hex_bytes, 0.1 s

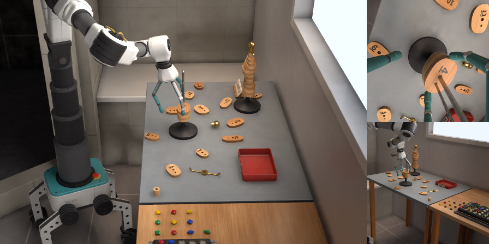R -28 1166 1912, 21 98 1, 98 -21 -2, 100, tips 0 -62 199, 47 24 200, -46 27 200. Base. Camera 1285, 0 54 84, 100 0 0

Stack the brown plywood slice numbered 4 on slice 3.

7F47C87E880080080067380080D80080280F7FD7FA80F7FE800800800
